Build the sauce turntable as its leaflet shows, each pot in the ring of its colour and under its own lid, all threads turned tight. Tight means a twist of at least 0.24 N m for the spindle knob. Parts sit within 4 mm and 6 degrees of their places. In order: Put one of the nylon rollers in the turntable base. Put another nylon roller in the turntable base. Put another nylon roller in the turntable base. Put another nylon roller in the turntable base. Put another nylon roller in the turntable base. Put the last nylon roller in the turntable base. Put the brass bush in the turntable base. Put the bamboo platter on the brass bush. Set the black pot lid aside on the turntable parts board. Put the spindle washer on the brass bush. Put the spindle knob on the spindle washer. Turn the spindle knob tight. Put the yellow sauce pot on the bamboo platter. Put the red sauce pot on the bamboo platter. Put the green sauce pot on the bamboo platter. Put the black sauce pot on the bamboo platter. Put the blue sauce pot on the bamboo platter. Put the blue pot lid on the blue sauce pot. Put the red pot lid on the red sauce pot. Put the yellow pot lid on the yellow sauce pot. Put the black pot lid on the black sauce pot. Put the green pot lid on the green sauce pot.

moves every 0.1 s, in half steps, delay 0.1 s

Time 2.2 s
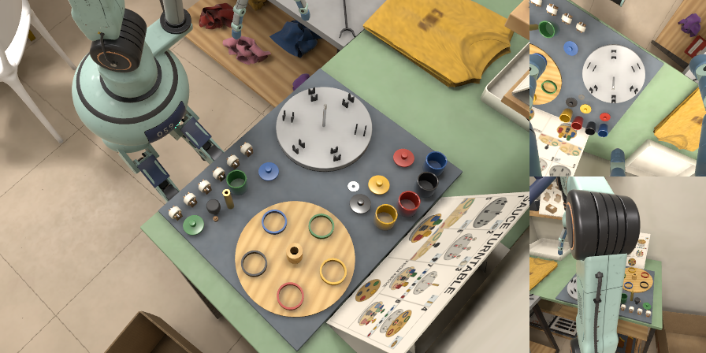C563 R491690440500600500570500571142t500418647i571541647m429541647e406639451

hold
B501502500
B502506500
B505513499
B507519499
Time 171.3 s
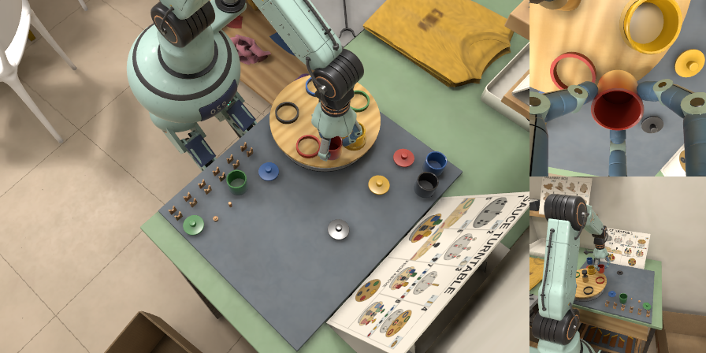C563 R520756402501600499557499418044t500470646i526515646m474515646e465646454

R461518524m511492495
R482514512501500503500
R493506506
hold
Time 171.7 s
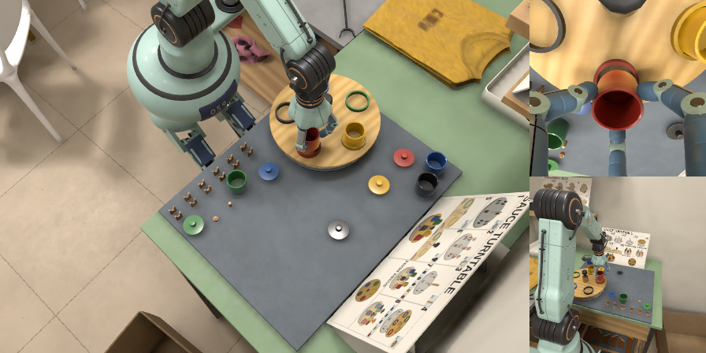C563 R513758407500600500558500418044t500469646i526515646m474515646e462645456

hold
hold
R501506498
R500512500
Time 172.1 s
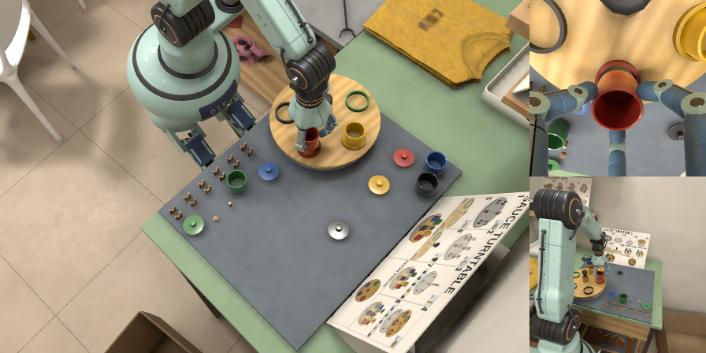C563 R513759407500600500558500418044t500469646i526515646m474515646e463645455

R500518500
R500520500
R498516499
R498512499
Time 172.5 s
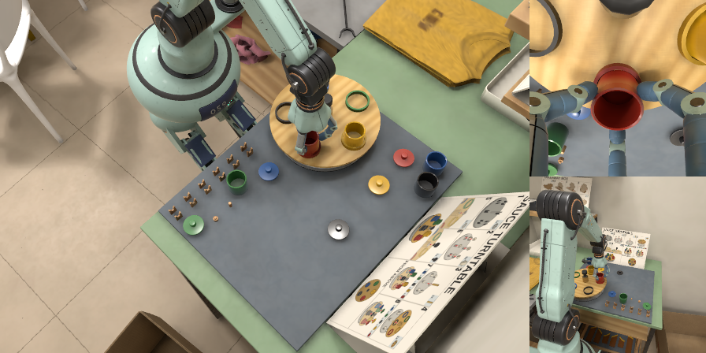C563 R512763407500600500558500418044t500469646i526515646m474515646e464646454

R500508500
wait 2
Rt500507498i492496497m509495497
Rt500502499i497499499m503498499
Rt500499500i501500500m499500500
Rt500497500i503501500m497501500
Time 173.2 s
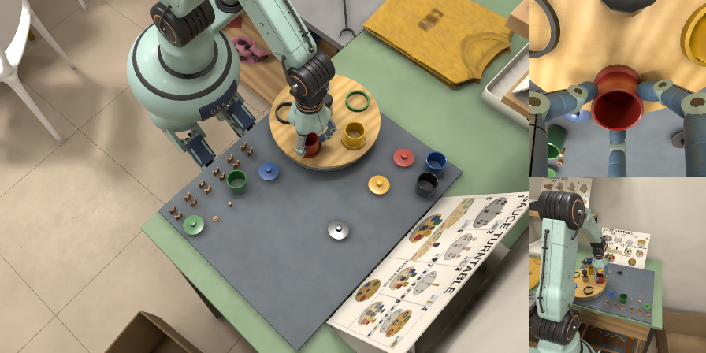C563 R512764407500600500558500418046t500469646i527515646m473515646e465646453

Rt500496500i504502500m497502500
hold
Rm498502500
Rt500499500i502501500m498501500
Rt500499500m498501500
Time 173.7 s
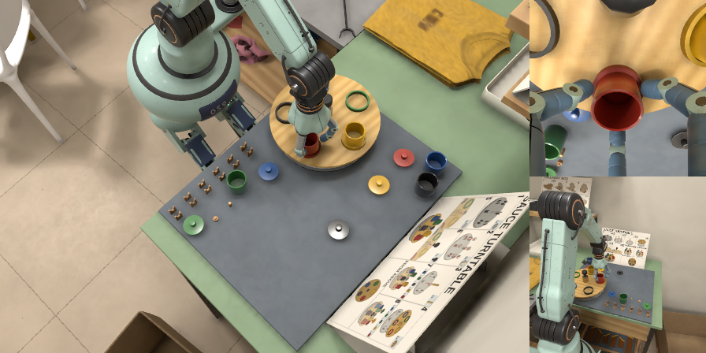C563 R512764407500600500558500418055t500464646i531517646m469518646e465646453

R500494500i501501500
R500486500t500499501i501501501
R500476500
R496470498
R482470492
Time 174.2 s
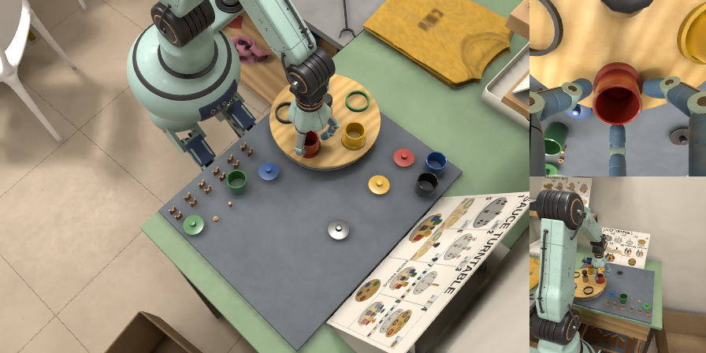C563 R512760407500600500558500418058t500463647i532518647m468518646e462645455

R463474484
R435484473500504500500
R411494465500508500500
R399500457500510500500
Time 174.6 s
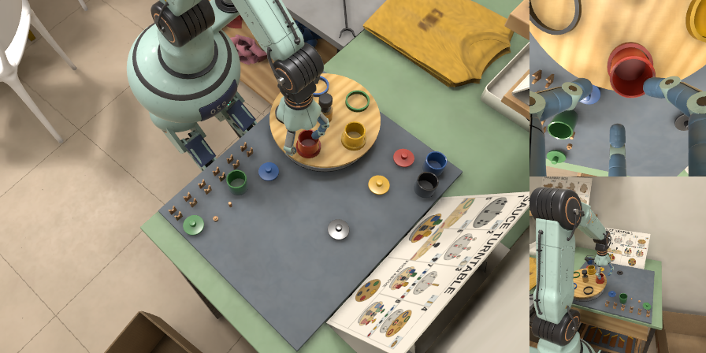C563 R502755402501600500556500417058t500463647i532518647m468518646e457643459

R397502456501510503500
R399510457501510503500
R402522461499508502500
R417542465499508502500
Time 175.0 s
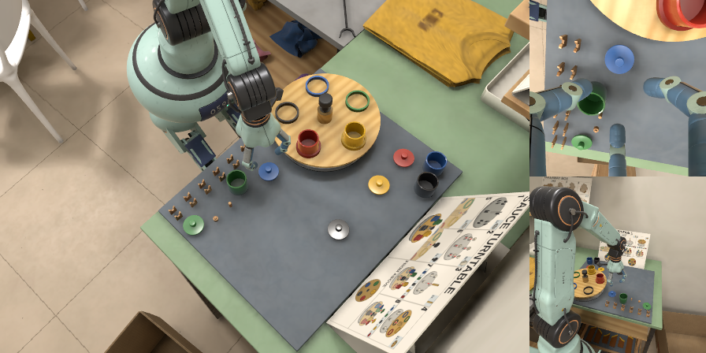C563 R480757393501600501550500413058t500463647i532518647m468518646e454643457

R439556475499508502500
R465554485
R485542493
R496526498
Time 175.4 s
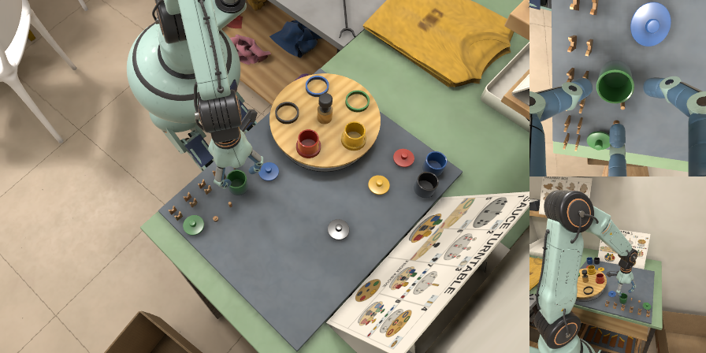C563 R468768388501600501546500411058t500463647i532518647m468518646e455646449

hold
R500502500
hold
hold
R499514502
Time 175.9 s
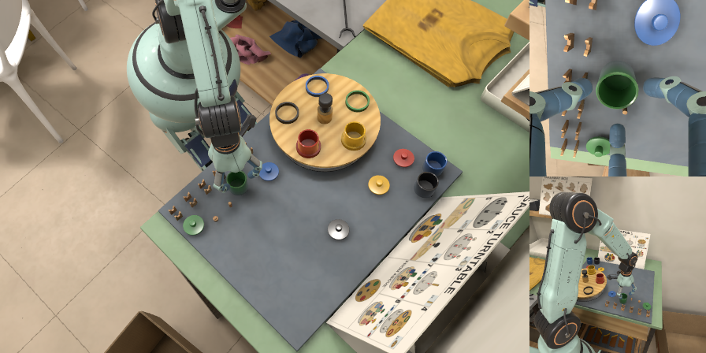C563 R468770388500600500546500411058t500463647i532518647m468518646e456646448

R499528502
R500532500
R500532500
R499524502
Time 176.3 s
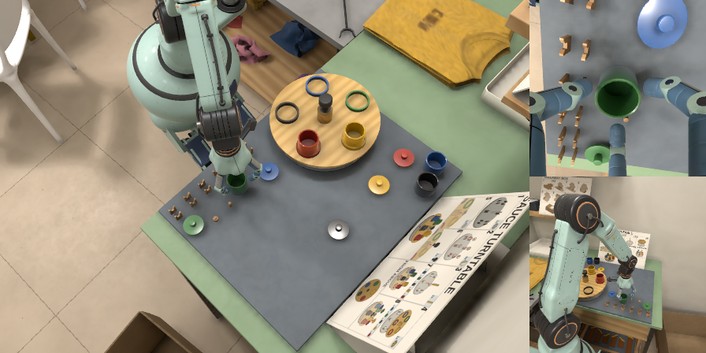C563 R468775388500600500546500411058t500463647i532518647m468518646e457648443

R499516502
R500508500
hold
hold
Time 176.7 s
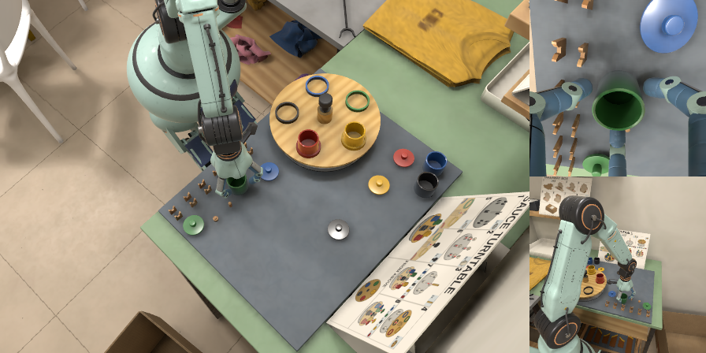C563 R468779388500600500546500411058t500463647i532518647m468518646e457649442

hold
Rt500506500i495497500m504498501
hold
Rt500506500i495497500
Rt500506500i495497500m505497500
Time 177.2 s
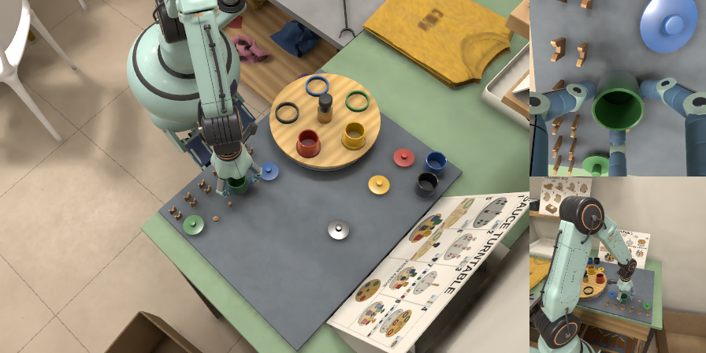C563 R468779388500600500546500411048t500469647i528516647m471516647e457649442

Rt500501500i499500500m505497500
Rt500502499i498499499m502499499
Rt500506498i493496498m506497498
Rt500510497i488493496m510494496
Rt500512496i485491494m514492494
hold
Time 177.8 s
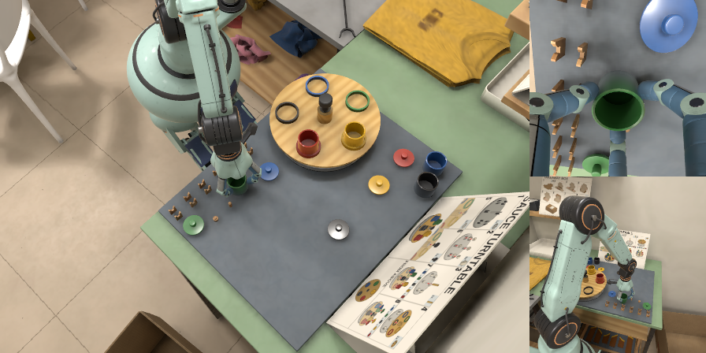C563 R468779388500600500546500411044t500471647i526515647m473516647e457649442

R500494500i487492495m513492495
R500482500
R500466500
R502450501
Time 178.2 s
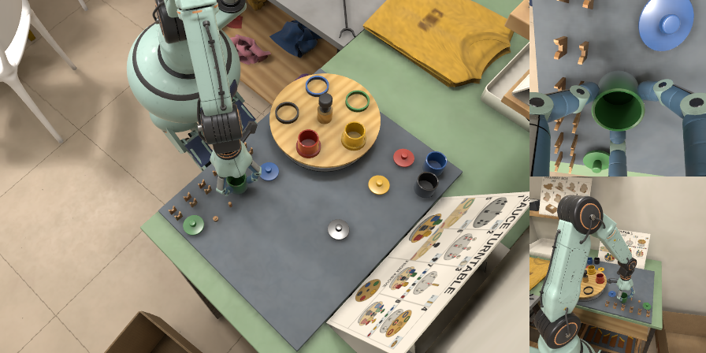C563 R468775388500600500546500411044t500471647i526515647m474515646e457647445

R506428505
R512402508
R524388515
R540390524500498500500
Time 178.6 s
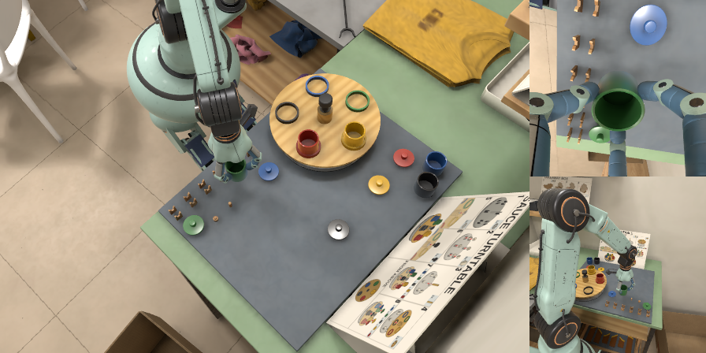C563 R471755390500600500546500411044t500471647i526515647m474515646e453642459

R558406537502496501500
R577428549502494501500
R592454559500492500500
R601478567500492500500
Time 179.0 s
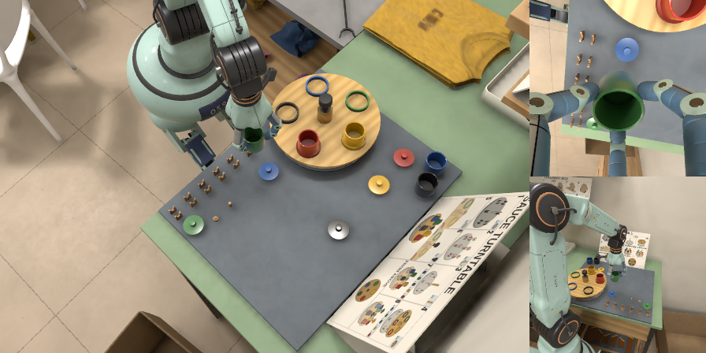C563 R486738400499600499550500413044t500471647i526515647m474515646e449640470

R607494570503492499500
R605500569503492499500
R605502569503492499500i487491495
R605502569502492496500
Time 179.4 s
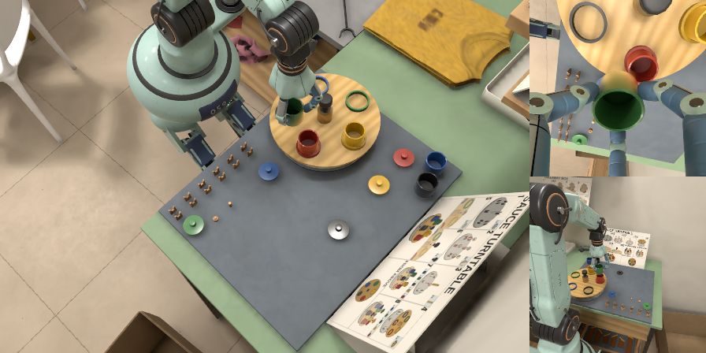C563 R509737415499600499555500416044t500471647i526515647m474515646e450640468

R605504569502492496500
R609502570501490498500
R607512570503492499500
R598530565
